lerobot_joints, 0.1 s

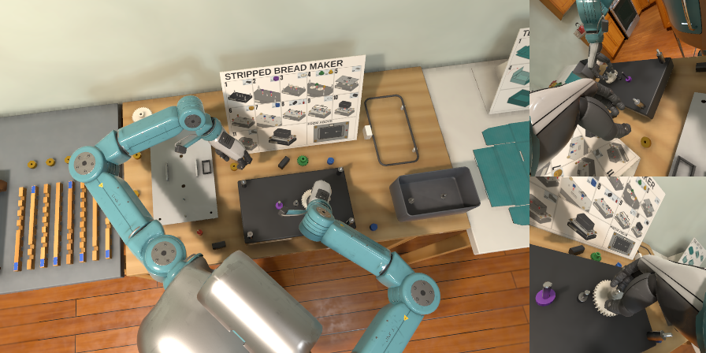R joints 94 10 -85 108 46 -88 85, 487 70 83, 1 9 -100, 98 22 2, 26, tips 15 26 125, 24 67 126, 6 67 125. L joints 91 85 -68 115 119 -73 -44, 418 318 143, 0 0 -100, -28 96 0, 28, tips 15 -26 124, 24 -69 125, 6 -68 125. Torso joints 209. Base. Camera 163 -5 1195, 25 20 -95, 62 -78 0
{"right_j1.pos": 94.5, "right_j2.pos": 9.5, "right_j3.pos": -84.6, "right_j4.pos": 108.2, "right_j5.pos": 45.8, "right_j6.pos": -88.3, "right_j7.pos": 85.3, "right_grip.pos": 27, "right_thumb_x.pos": 14.5, "right_thumb_y.pos": 26.3, "right_thumb_z.pos": 124.6, "right_index_x.pos": 24.1, "right_index_y.pos": 67.3, "right_index_z.pos": 125.6, "right_middle_x.pos": 6.2, "right_middle_y.pos": 67.1, "right_middle_z.pos": 125.3, "left_j1.pos": 91.2, "left_j2.pos": 84.6, "left_j3.pos": -67.6, "left_j4.pos": 115.3, "left_j5.pos": 119.0, "left_j6.pos": -73.3, "left_j7.pos": -44.4, "left_grip.pos": 29, "left_thumb_x.pos": 14.7, "left_thumb_y.pos": -25.6, "left_thumb_z.pos": 124.2, "left_index_x.pos": 24.1, "left_index_y.pos": -68.5, "left_index_z.pos": 124.9, "left_middle_x.pos": 6.2, "left_middle_y.pos": -68.2, "left_middle_z.pos": 125.4, "t1.pos": 209.1, "forward.pos": 0.0, "left.pos": 0.0, "turn_left.pos": 0.0}

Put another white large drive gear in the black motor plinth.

{"right_j1.pos": 96.3, "right_j2.pos": 9.2, "right_j3.pos": -82.8, "right_j4.pos": 108.1, "right_j5.pos": 48.2, "right_j6.pos": -90.3, "right_j7.pos": 84.3, "right_grip.pos": 27, "right_thumb_x.pos": 14.7, "right_thumb_y.pos": 26.2, "right_thumb_z.pos": 124.7, "right_index_x.pos": 23.9, "right_index_y.pos": 68.1, "right_index_z.pos": 125.5, "right_middle_x.pos": 6.2, "right_middle_y.pos": 67.0, "right_middle_z.pos": 125.3, "left_j1.pos": 90.2, "left_j2.pos": 87.6, "left_j3.pos": -67.7, "left_j4.pos": 114.7, "left_j5.pos": 119.4, "left_j6.pos": -72.5, "left_j7.pos": -45.5, "left_grip.pos": 31, "left_thumb_x.pos": 14.8, "left_thumb_y.pos": -24.9, "left_thumb_z.pos": 124.2, "left_index_x.pos": 24.1, "left_index_y.pos": -69.5, "left_index_z.pos": 124.9, "left_middle_x.pos": 6.2, "left_middle_y.pos": -69.2, "left_middle_z.pos": 125.3, "t1.pos": 209.2, "forward.pos": 0.0, "left.pos": 0.0, "turn_left.pos": 0.0}
